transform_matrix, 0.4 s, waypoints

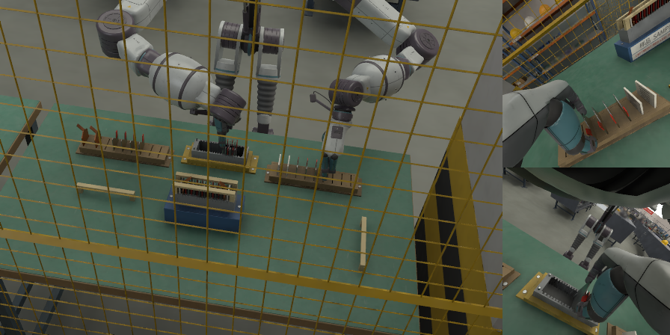R 597 7 120, -2 -2 -100, -100 2 2, 29, tips 22 24 153, 22 91 154, 9 56 80. L 633 345 70, 0 -1 -100, -100 1 0, 34, tips 22 -20 154, 21 -95 155, 9 -54 93. Base. Camera 2002 209 1420, -70 -5 -71, -14 99 6
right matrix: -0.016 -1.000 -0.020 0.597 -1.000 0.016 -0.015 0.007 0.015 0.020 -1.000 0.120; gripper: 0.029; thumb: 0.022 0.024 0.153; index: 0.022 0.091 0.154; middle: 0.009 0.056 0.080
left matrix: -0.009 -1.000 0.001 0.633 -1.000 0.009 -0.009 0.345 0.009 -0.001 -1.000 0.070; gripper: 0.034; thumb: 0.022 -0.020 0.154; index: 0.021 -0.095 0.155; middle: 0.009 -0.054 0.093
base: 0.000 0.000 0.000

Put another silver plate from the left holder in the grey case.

right matrix: -0.016 -1.000 -0.019 0.597 -1.000 0.016 -0.015 0.007 0.015 0.019 -1.000 0.106; gripper: 0.014; thumb: 0.022 0.030 0.152; index: 0.023 0.085 0.154
left matrix: -0.009 -1.000 0.001 0.633 -1.000 0.009 -0.012 0.344 0.012 -0.001 -1.000 0.070; gripper: 0.015; thumb: 0.021 -0.026 0.153; index: 0.022 -0.087 0.154; middle: 0.009 -0.054 0.092
